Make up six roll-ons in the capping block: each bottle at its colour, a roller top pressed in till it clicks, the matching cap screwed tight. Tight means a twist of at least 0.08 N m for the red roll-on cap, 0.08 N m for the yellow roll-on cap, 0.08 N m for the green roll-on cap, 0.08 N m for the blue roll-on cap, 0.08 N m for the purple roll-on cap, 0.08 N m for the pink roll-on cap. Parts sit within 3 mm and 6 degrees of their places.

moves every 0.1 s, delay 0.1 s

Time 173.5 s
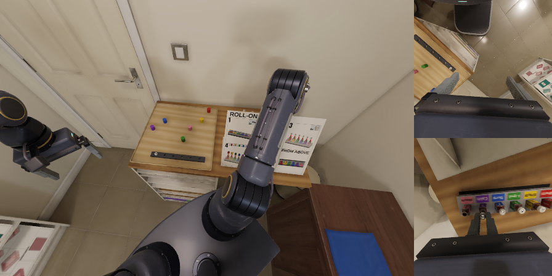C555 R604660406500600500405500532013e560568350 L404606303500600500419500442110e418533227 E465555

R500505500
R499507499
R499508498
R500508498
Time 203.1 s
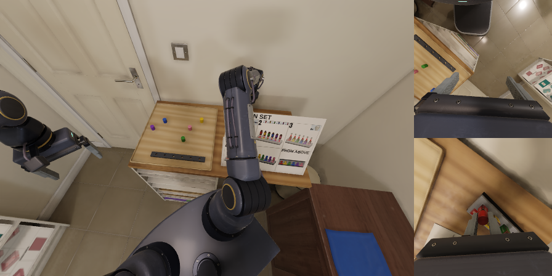C555 R558664421500600500591500542022e524572359 L404606303500600500419500442110e418533227 E465555

R500501499500550500500
R500500499500537500500
R499500499500524501510
R499500499500512500508
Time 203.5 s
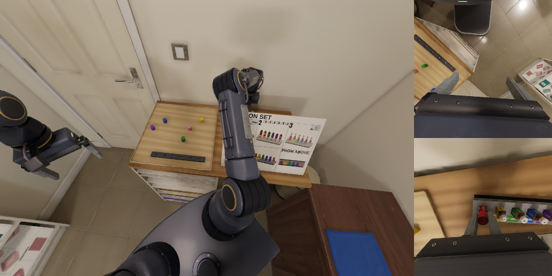C555 R559664421500600500598499479022e520575360 L404606303500600500419500442110e418533227 E465555

hold
hold
hold
hold
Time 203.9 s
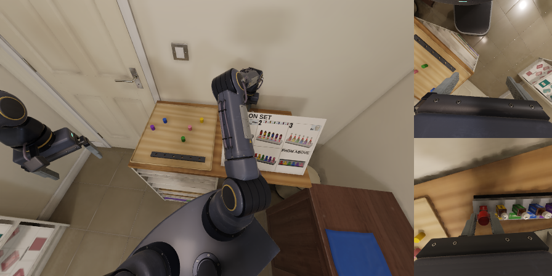C555 R558664421501600500596499473030e519576360 L404606303500600500419500442110e418533227 E465555

R501499498
hold
hold
hold
R499498498500482500500
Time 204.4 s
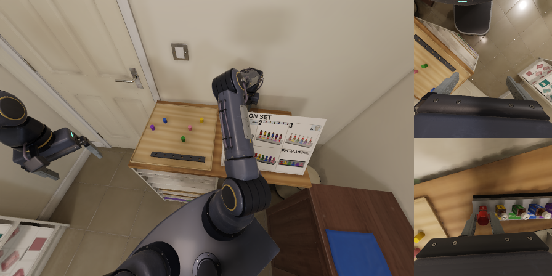C555 R559664421501600500596499473030e519576360 L404606303500600500419500442110e418533227 E465555

R499497498500464501500
R500498498500454500500
R501499499501449500500
R500499499500448500500e508495498
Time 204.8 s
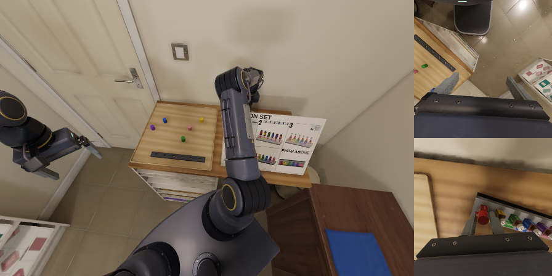C555 R558664421500600500599500517030e522574359 L404606303500600500419500442110e418533227 E465555

R500498499500447500500
R499499499500447500500
R500499498500448500500
R500498499500447500500
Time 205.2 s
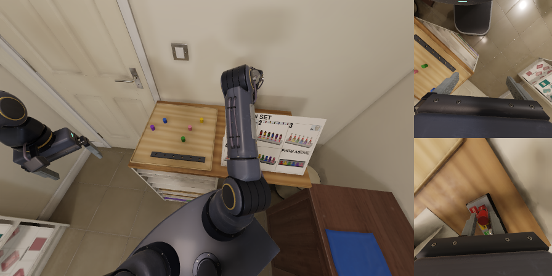C555 R558664421500600500557500582030e526571358 L404606303500600500419500442110e418533227 E465555

R500499499500448501500
R500499499500449501500
R500499498500448500500
R500499498500447500500
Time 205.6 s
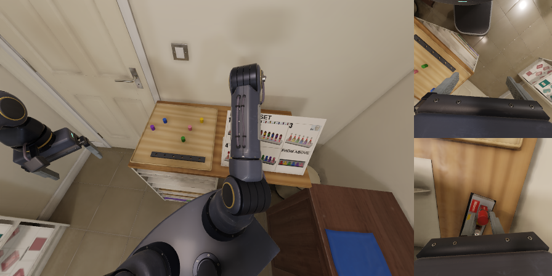C555 R558664421500600500482500598030e532569357 L404606303500600500419500442110e418533227 E465555

R500498499500448500500
R500498499500448500500e508499498
R499499499501447500500
R500499499500448500500
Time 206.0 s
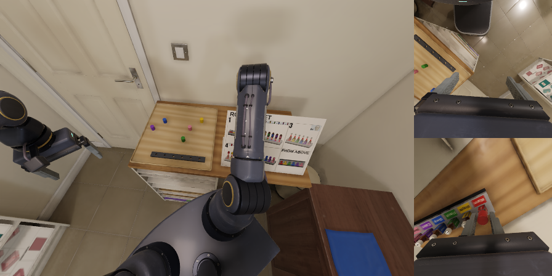C555 R558664421500600500416500555030e537567356 L404606303500600500419500442110e418533227 E465555

R500499498500448500500
R500499498500449500500
R500499499500447500500
R500498499500448500500
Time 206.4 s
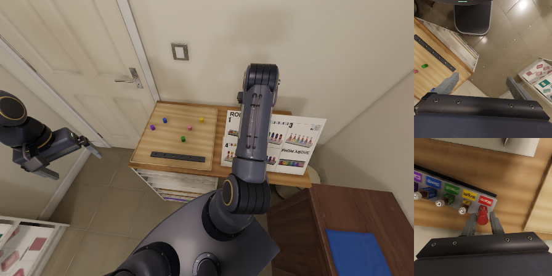C555 R558664421500600500402500479030e542567354 L404606303500600500419500442110e418533227 E465555

R500499498500448500500
R499499498500448500500
R499499499500448500500
R500499499500448500500
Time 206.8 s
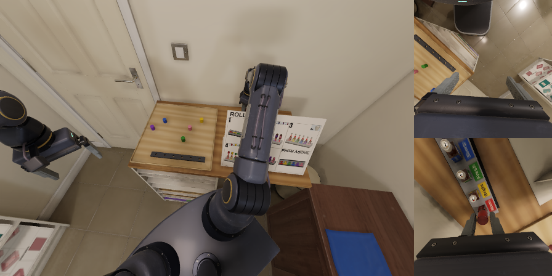C555 R558664421500600500447500415030e547567353 L404606303500600500419500442110e418533227 E465555

R500499499500448500500
R500499499500448500500
R500498499500447500500
R500498499501447501500
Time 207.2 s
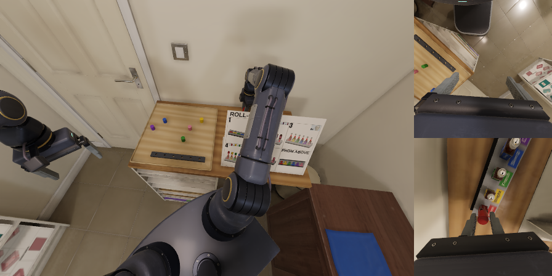C555 R558664421500600499513499401030e552568353 L404606303500600500419500442110e418533227 E465555

R500499499501447501500
R500499498500447500500
R500499498500449500500
R500499499500463500500
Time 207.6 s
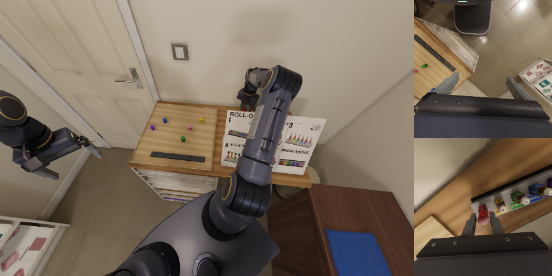C555 R558664421500600500586500448030e557569351 L404606303500600500419500442110e418533227 E465555

R500499499500477500470
R499499499501488500500
hold
R500498498500500500500
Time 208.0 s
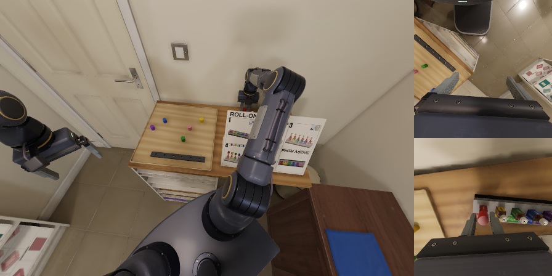C555 R558664421500600500599500486026e559569351 L404606303500600500419500442110e418533227 E465555

hold
hold
hold
hold
R499499498500518500500
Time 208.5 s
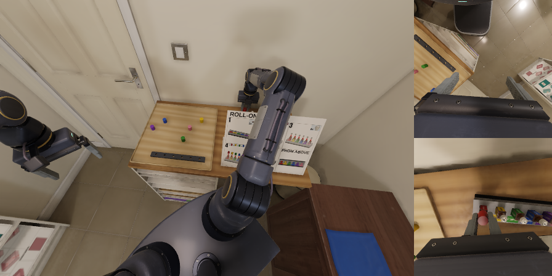C555 R558664421500600500599500486022e559569351 L404606303500600500419500442110e418533227 E465555

R499499498500536500500
R499499499500546500500e487497504
R500500499500551500500
R499499498500551500500
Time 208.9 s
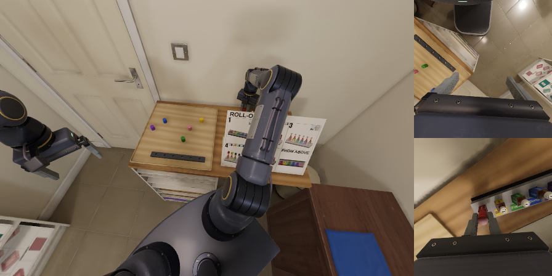C555 R558664421500600500578500437022e556568351 L404606303500600500419500442110e418533227 E465555

R499499498500553500500
R499499498499553500500
R499499498499552501500
R499499498500552501500
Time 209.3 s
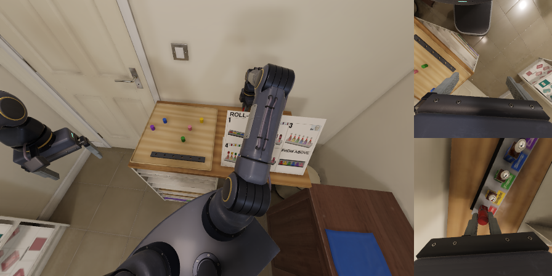C555 R558664421500600500509500400022e551567353 L404606303500600500419500442110e418533227 E465555

R499499498500552500500
R499499499500553500500
R499499499500552501500
R499499499500551501500
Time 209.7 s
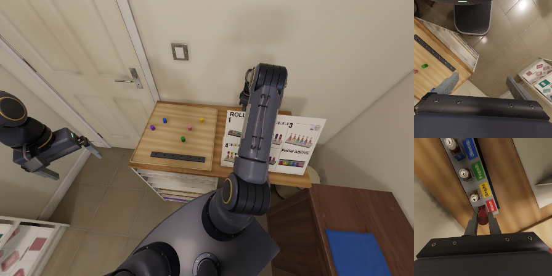C555 R558665421500600500435500424022e546567353 L404606303500600500419500442110e418533227 E465555

R499499499500552500500
R499499499500553500500
R499499499500552501500
R499499499500552501500
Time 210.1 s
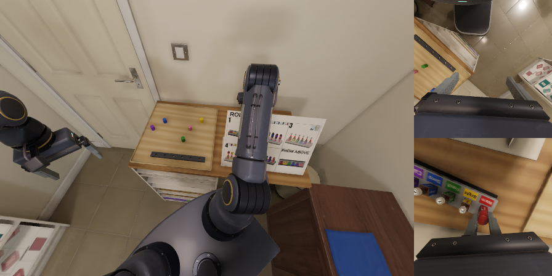C555 R558665421500600500400500493022e542567355 L404606303500600500419500442110e418533227 E465555

R499499499500552500500
R499499499501552500500
R500499499501553500500
R500499499501553501500e486504503
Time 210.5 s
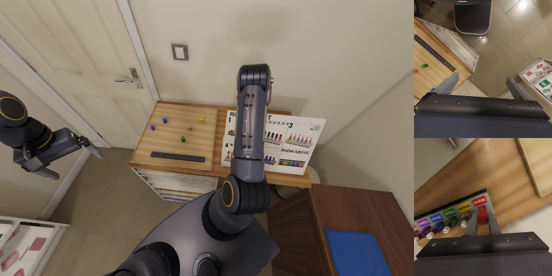C555 R558665421500600500424500565022e537568356 L404606303500600500419500442110e418533227 E465555

R500499499500553500500
R499499498500551500500
R499499499501552500500
R500499499501552500500
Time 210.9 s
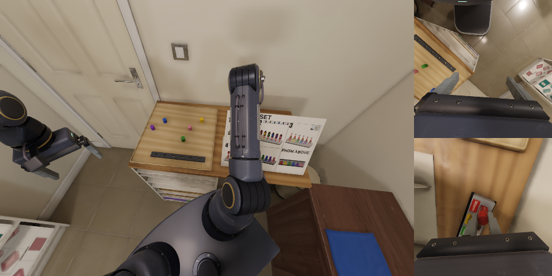C555 R558665421500600500495500600022e531569357 L404606303500600500419500442110e418533227 E465555

R500499499500552500500
R500499499500552500500
R500499499500553500500
R500499498501553500500
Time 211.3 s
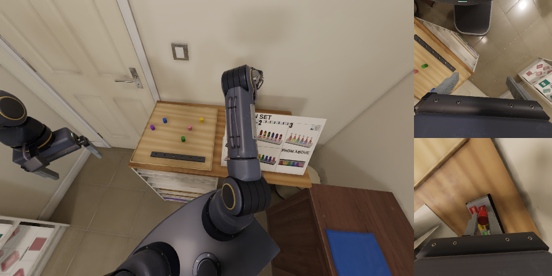C555 R558665421500600500567500574022e526572358 L404606303500600500419500442110e418533227 E465555

R500499498501552500500
R500499499500552500500
R500499499499550500500
R499499498500537500500
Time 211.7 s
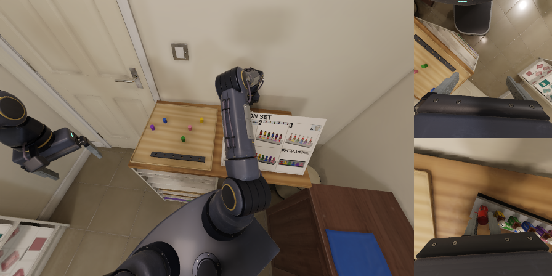C555 R558665421500600500600500504022e522574359 L404606303500600500419500442110e418533227 E465555

R499499498500525500500
R499499498500513500500
hold
hold
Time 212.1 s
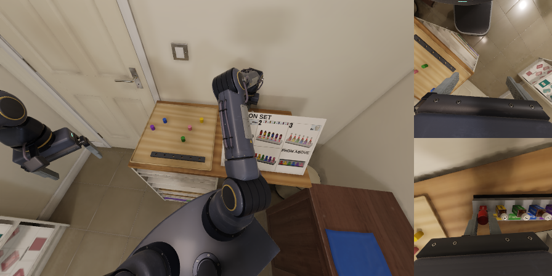C555 R558665421500600500597500475022e520575360 L404606303500600500419500442110e418533227 E465555

R500499499500502500510
hold
hold
hold
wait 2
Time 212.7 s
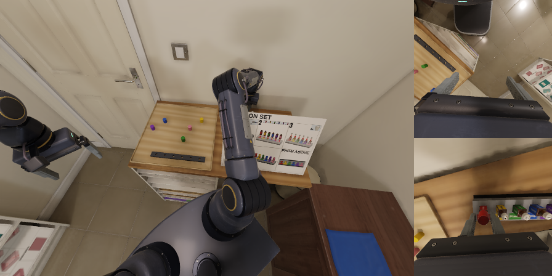C555 R558665421500600500596500474032e520576360 L404606303500600500419500442110e418533227 E465555

R500497498500499500500
R500490499500490500500e499497499
R498483499500479500510e500492496
R489478498500466500500e499484492
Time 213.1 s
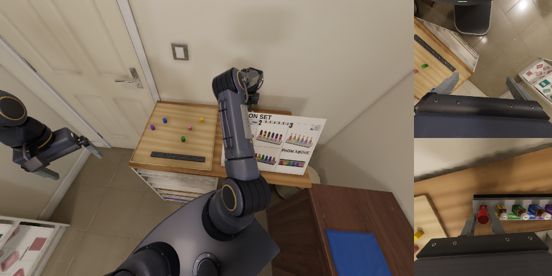C555 R558664421500600500597500475032e520575359 L404606303500600500419500442110e418533227 E465555

R477477496500456500500e495480488
R466482495500451500500e490480487
R459491495500452500500
R457495495500453500500
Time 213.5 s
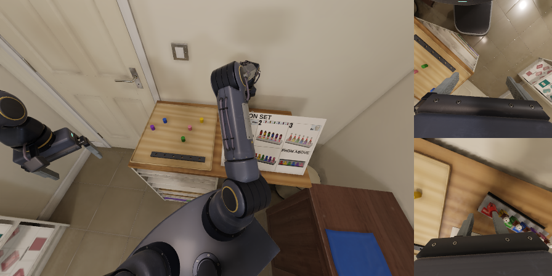C555 R549655420500600500592500540042e517567354 L404606303500600500419500442110e418533227 E465555

R456497495500451500500
R456497495500451500500
R455498494500451500500
R455500494500451500500
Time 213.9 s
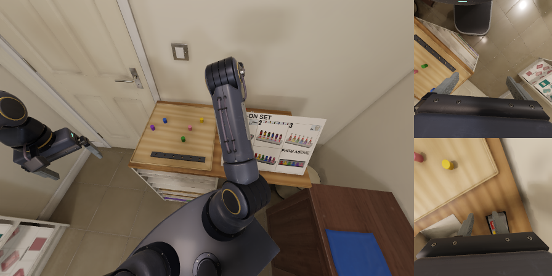C555 R533654419500600500550499586042e513561349 L404606303500600500419500442110e418533227 E465555

R455502495499451500500
R456504495499451500500
R458507495500452501500
R459513495500451501500
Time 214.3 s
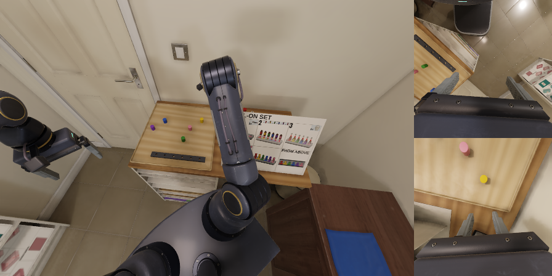C555 R511655416501600500470500595042e510559347 L404606303500600500419500442110e418533227 E465555

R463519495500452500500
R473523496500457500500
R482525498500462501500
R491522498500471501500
